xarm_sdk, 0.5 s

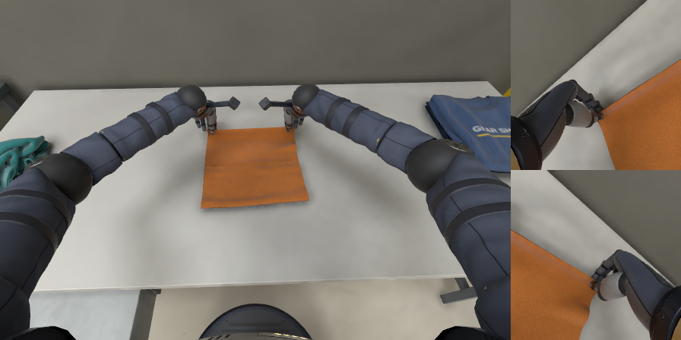R 715 -109 837, 0 0 -100, 100 3 0, 0, tips 14 42 122, 16 58 125, 4 58 125, -12 53 122, -27 55 109. L 707 142 841, 0 0 -100, -100 -3 0, 0, tips 15 -38 125, 21 -53 126, 5 -54 126, -12 -47 122, -27 -49 109. Base. Head 0 54. Camera 125 0 1408, 59 0 -81, 0 -100 0
right.set_servo_cartesian([715.3, -109.3, 836.5, -179.8, 0.3, 91.8])
right.set_gripper_position(3)
right.move_thumb(13.7, 42.3, 122.0)
right.move_index(16.3, 57.7, 124.5)
right.move_middle(3.7, 57.5, 124.8)
right.move_ring(-12.4, 52.9, 121.7)
right.move_little(-27.5, 54.8, 109.3)
left.set_servo_cartesian([706.8, 142.4, 840.6, 179.9, -0.1, -88.2])
left.set_gripper_position(0)
left.move_thumb(15.0, -38.4, 125.4)
left.move_index(21.1, -53.0, 126.4)
left.move_middle(4.7, -53.8, 125.9)
left.move_ring(-12.4, -46.8, 122.1)
left.move_little(-27.1, -48.7, 109.4)
base.move(0.0, 0.0, 0.0)
head.move(0.0, 54.0)

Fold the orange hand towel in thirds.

right.set_servo_cartesian([676.1, -110.8, 884.2, -182.9, 0.1, 92.6])
right.set_gripper_position(0)
right.move_thumb(20.1, 73.7, 104.6)
right.move_index(19.6, 37.1, 116.2)
right.move_middle(4.2, 46.6, 120.3)
right.move_ring(-12.4, 52.3, 121.7)
right.move_little(-27.5, 53.8, 109.4)
left.set_servo_cartesian([665.1, 141.3, 886.7, 183.1, 0.2, -87.8])
left.move_thumb(20.1, -80.8, 101.9)
left.move_index(18.8, -28.3, 114.3)
left.move_middle(5.0, -41.5, 119.3)
left.move_ring(-12.3, -46.7, 122.0)
left.move_little(-27.0, -48.6, 109.4)
head.move(0.0, 53.9)
